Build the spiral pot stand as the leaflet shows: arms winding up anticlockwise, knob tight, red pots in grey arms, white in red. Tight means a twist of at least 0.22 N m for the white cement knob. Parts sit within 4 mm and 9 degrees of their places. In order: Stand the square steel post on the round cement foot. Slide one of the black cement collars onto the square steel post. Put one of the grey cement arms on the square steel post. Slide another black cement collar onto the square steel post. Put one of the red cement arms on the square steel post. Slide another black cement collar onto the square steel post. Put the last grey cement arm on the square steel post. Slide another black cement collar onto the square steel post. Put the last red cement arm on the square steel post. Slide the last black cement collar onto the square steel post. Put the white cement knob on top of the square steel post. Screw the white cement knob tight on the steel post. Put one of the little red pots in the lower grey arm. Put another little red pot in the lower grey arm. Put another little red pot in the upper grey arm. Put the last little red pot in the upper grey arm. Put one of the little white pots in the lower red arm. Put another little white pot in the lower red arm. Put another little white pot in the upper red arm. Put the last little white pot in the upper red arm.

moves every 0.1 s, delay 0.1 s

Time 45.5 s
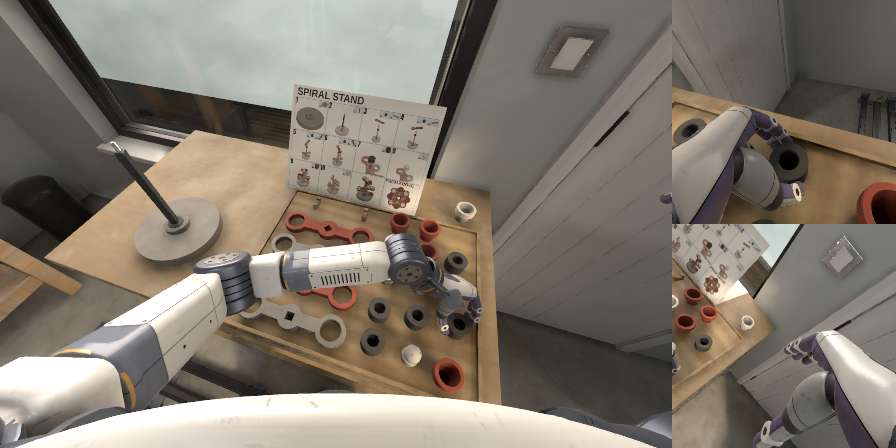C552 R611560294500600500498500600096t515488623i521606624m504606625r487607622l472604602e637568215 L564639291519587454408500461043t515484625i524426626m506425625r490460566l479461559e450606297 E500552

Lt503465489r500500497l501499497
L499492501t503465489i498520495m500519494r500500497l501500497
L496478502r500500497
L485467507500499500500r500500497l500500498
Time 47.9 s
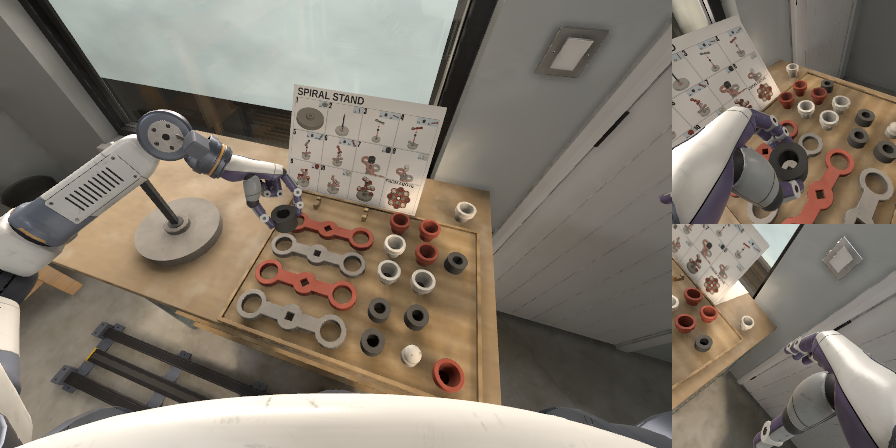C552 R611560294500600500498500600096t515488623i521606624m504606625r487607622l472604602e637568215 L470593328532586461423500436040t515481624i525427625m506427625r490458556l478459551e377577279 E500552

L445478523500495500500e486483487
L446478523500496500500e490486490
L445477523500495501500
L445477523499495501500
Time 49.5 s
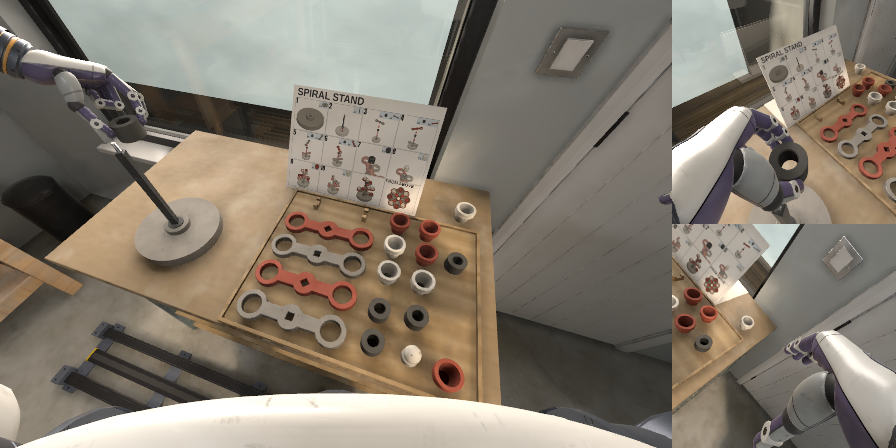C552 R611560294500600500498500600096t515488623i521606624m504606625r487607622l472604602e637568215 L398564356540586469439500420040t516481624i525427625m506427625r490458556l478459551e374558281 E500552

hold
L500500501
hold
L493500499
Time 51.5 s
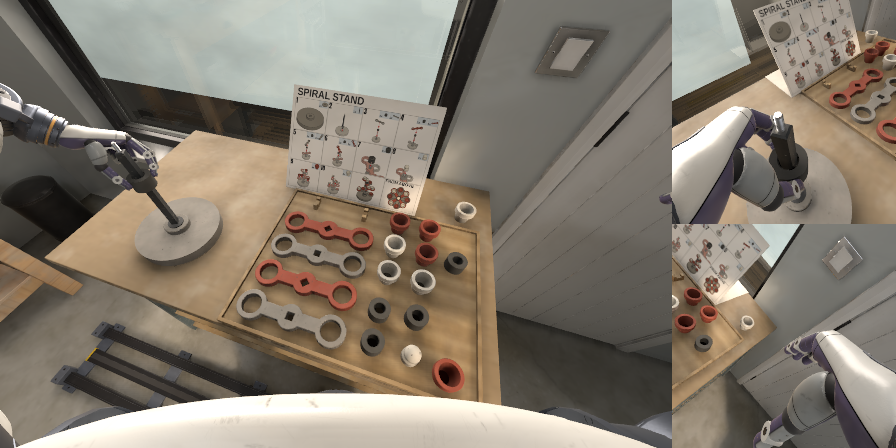C552 R611560294500600500498500600096t515488623i521606624m504606625r487607622l472604602e637568215 L388598354537588471439499420040t516481624i525427625m506427625r490458556l478459551e371568273 E500552

L500543500e502512497
L500544500e503512499
L500543500
L501541500
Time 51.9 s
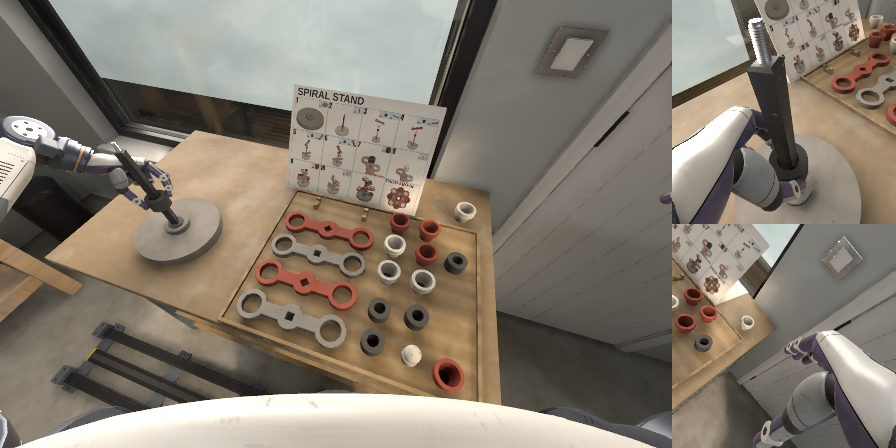C552 R611560294500600500498500600096t515488623i521606624m504606625r487607622l472604602e637568215 L388614354537588471439499421040t516481624i525427625m506427625r490458556l478459551e371573272 E500552

L500535500
L500528500
L500520500
L500512499
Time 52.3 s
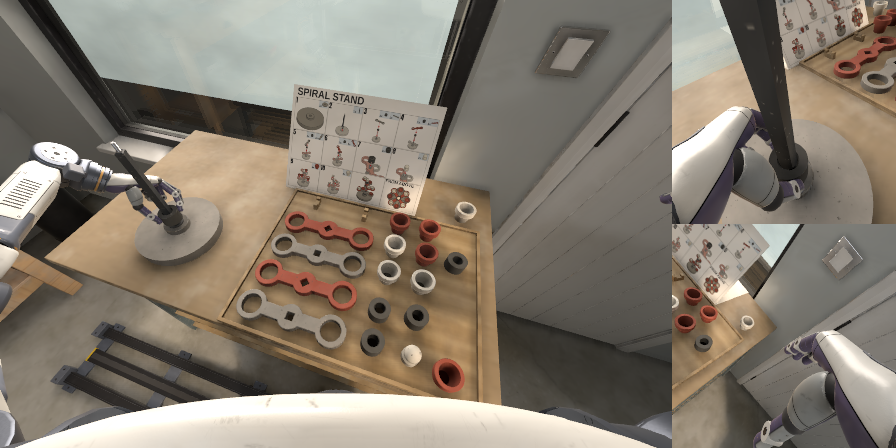C552 R611560294500600500498500600096t515488623i521606624m504606625r487607622l472604602e637568215 L388627354537588471439499420040t516481624i525427625m506427625r490458556l478459551e374578273 E500552

L500505500
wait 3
L500502500t502472493i497515497m500513497r500499500
Lt500490498i499505499m500505499
L500501500t500501500i500499500m500499500r500501500
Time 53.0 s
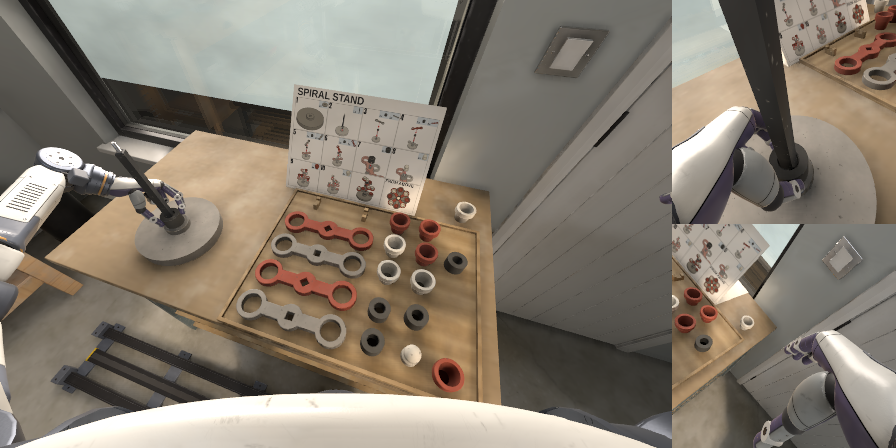C552 R611560294500600500498500600096t515488623i521606624m504606625r487607622l472604602e637568215 L388629354537588471439499420040t516482624i524427625m506427625r490458556l478459551e374579274 E500552

Lt500503500i501497500m500497500r500501500
Lt500504500i500495500m500495500
Lt500515500i500483500m500483500r500501504l500500503
Lt499514500i499486500m500486500l500501503
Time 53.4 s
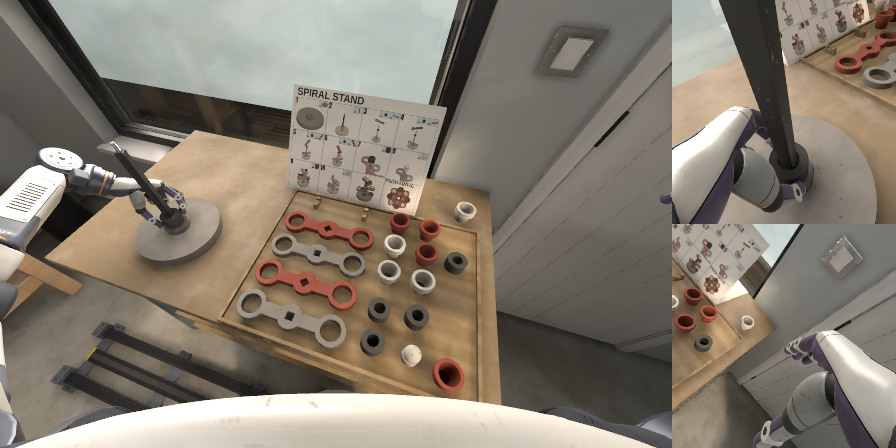C552 R611560294500600500498500600096t515488623i521606624m504606625r487607622l472604602e637568215 L388629354537588471439499420048t516486624i525422625m506422625r490458556l478459551e374579274 E500552

Lt499509500i499491500m500491500r500501507l501502506
Lt499501500l500501503
Lr500500504
Ll500500502
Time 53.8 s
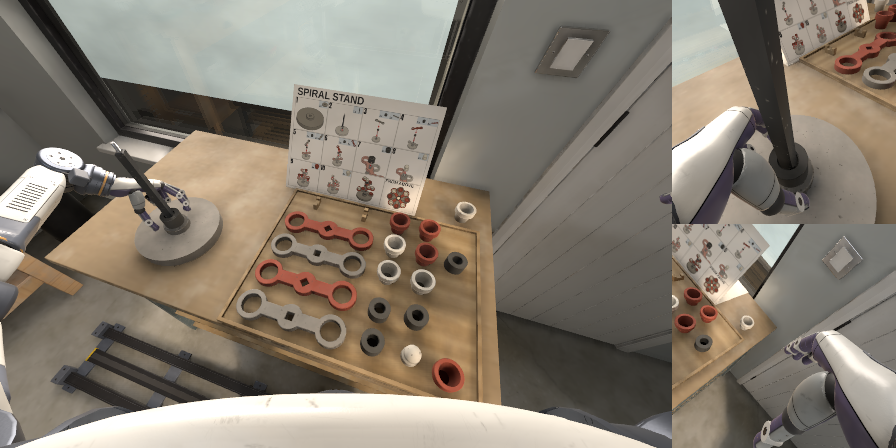C552 R611560294500600500498500600096t515488623i521606624m504606625r487607622l472604602e637568215 L388629354537588471439499420071t515497625i524410626m506411625r490460563l478460556e374579274 E500552

Lr500500502
hold
Lr500500502l500500502
L499498501
L494490507
L488480514
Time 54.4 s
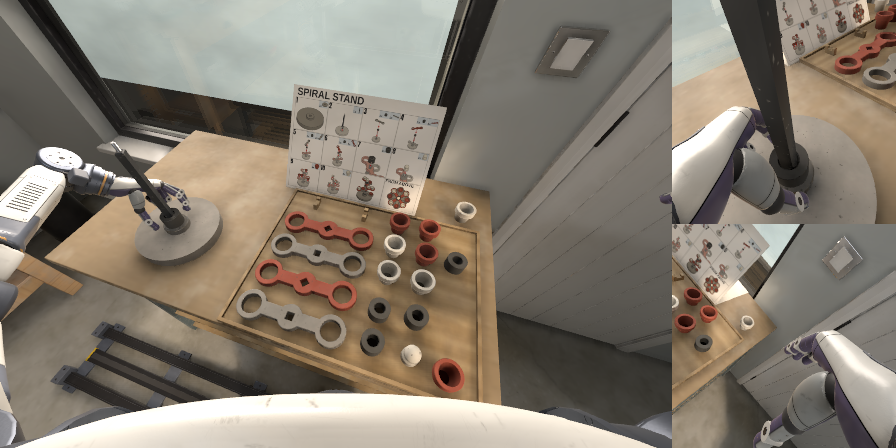C552 R611560294500600500498500600096t515488623i521606624m504606625r487607622l472604602e637568215 L387629355537588471439499420071t515496625i524410626m506411625r490460566l478460559e374579274 E500552

L483473520l501501500
L484470523
L492465525
L504461526
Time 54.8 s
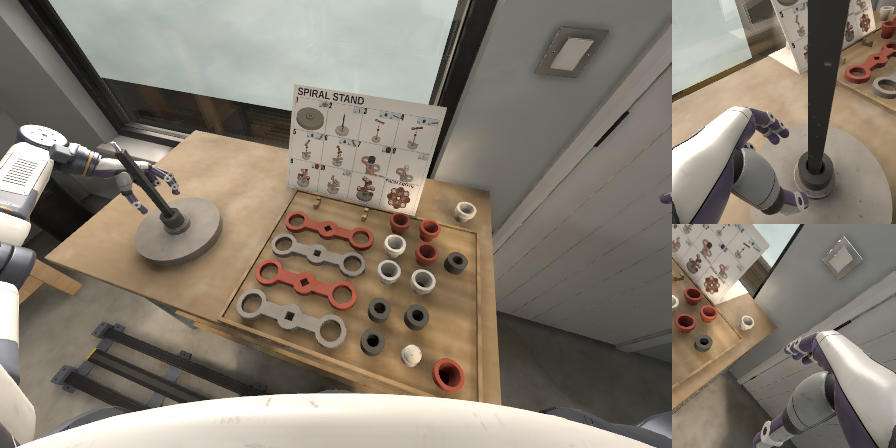C552 R611560294500600500498500600096t515488623i521606624m504606625r487607622l472604602e637568215 L382619362537588471440499420071t515496625i524411626m506411625r490460566l479461559e379574284 E500552

L520459525
L533460524
L542461522501500501500
L544462522
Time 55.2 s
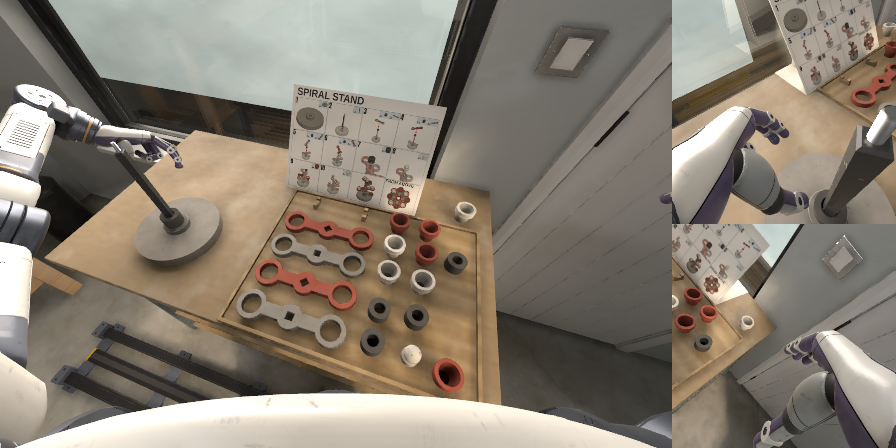C552 R611560294500600500498500600096t515488623i521606624m504606625r487607622l472604602e637568215 L389604371537588471439499421071t515496625i524411626m506411625r490460566l479461559e386565294 E500552

L545462522e510487510
L545462522500499500500
L545461522
L546463520
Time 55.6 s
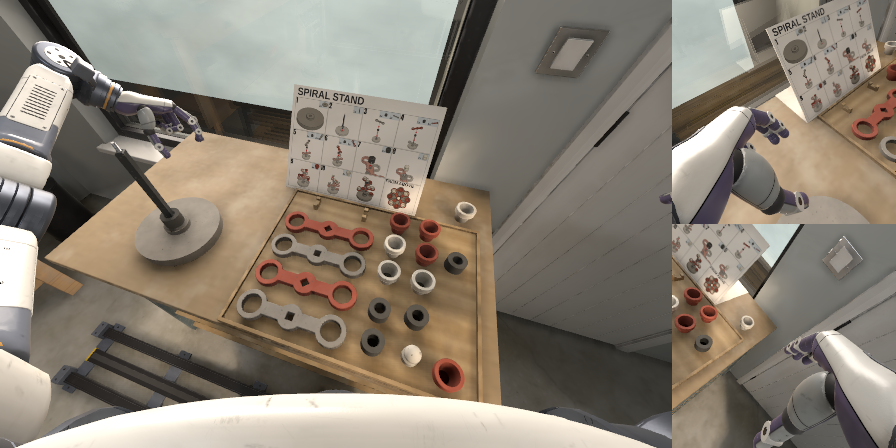C552 R611560294500600500498500600096t515488623i521606624m504606625r487607622l472604602e637568215 L406589380536589472440499420071t515496625i524411626m506411625r490460566l479461559e389561297 E500552

L548466517501500501500
L552471513
L556480504501499501500
L558491495e498511497
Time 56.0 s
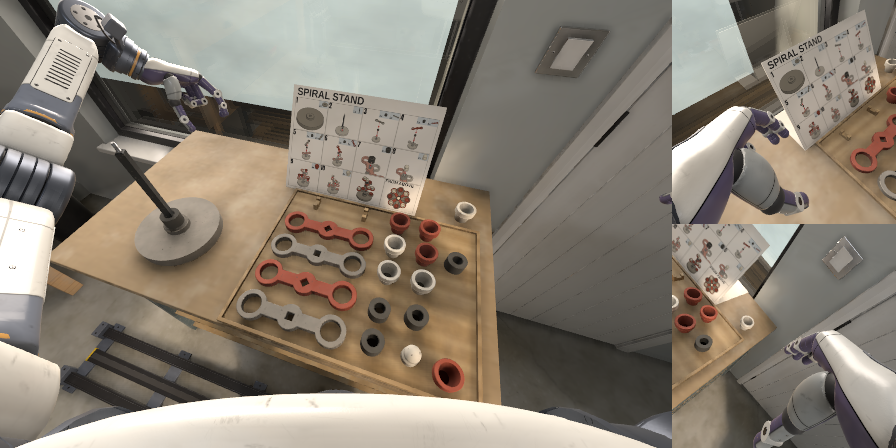C552 R611560294500600500498500600096t515488623i521606624m504606625r487607622l472604602e637568215 L425577386535589472440499420071t515496625i524411626m506411625r490460566l479461559e396556303 E500552

L555507483e488519490
L550518475
L544528468500499500500
L539533465
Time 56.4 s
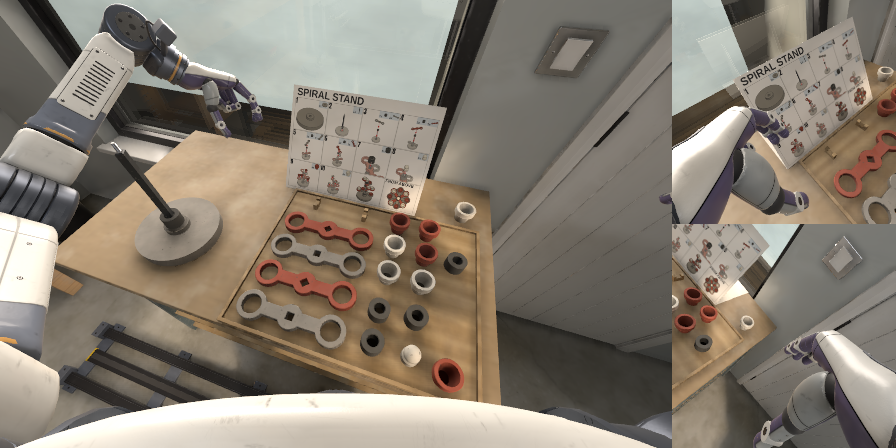C552 R611560294500600500498500600096t515488623i521606624m504606625r487607622l472604602e637568215 L445580380535590473441499419071t515496625i524411626m506411625r490460566l479461559e394561301 E500552

L536536464
L535536464
L535536463501500500500
L536536463
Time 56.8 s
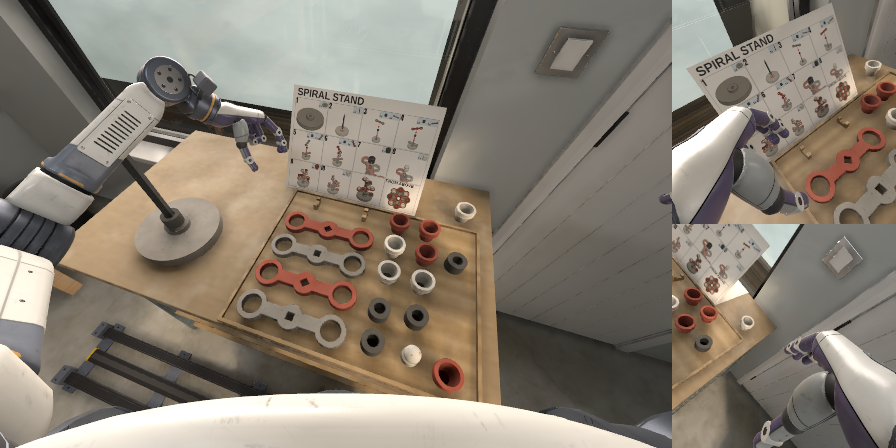C552 R611560294500600500498500600096t515488623i521606624m504606625r487607622l472604602e637568215 L460593367535590473442499419071t515496625i524411626m506411625r490460566l479461559e388572294 E500552

L535537463e493517486
L535536463e496515489
L535537463
L536537463500499500500
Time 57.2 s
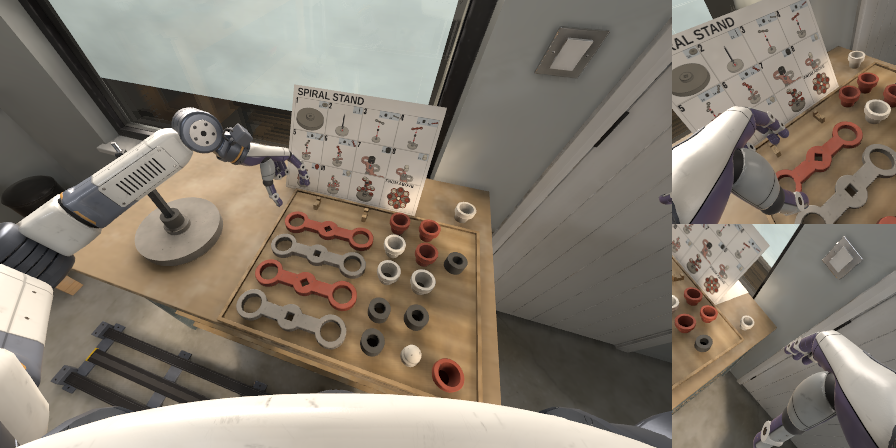C552 R611560294500600500498500600096t515488623i521606624m504606625r487607622l472604602e637568215 L473607353535590474442499419071t515496625i524411626m506411625r490460566l479461559e386578289 E500552

L535536464
L534536464
L529536465
L520534470
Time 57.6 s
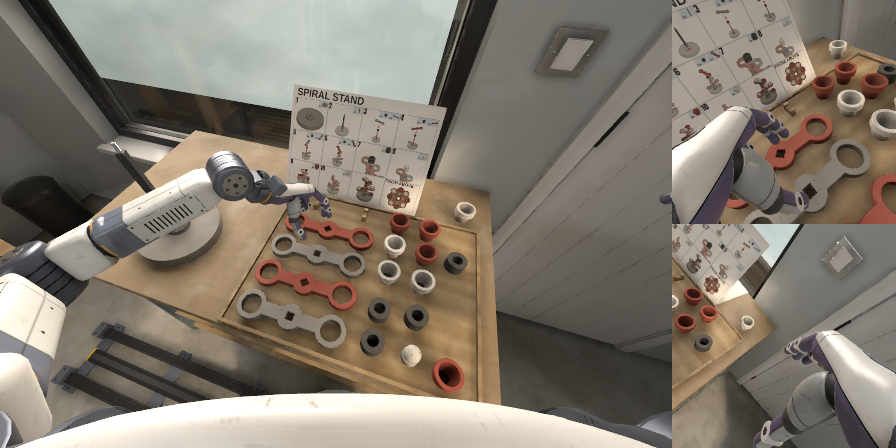C552 R611560294500600500498500600096t515488623i521606624m504606625r487607622l472604602e637568215 L486620340535590475442499418071t515496625i524411626m506411625r490460566l479461559e387586286 E500552

L499525485
L483514499
L480504506
hold
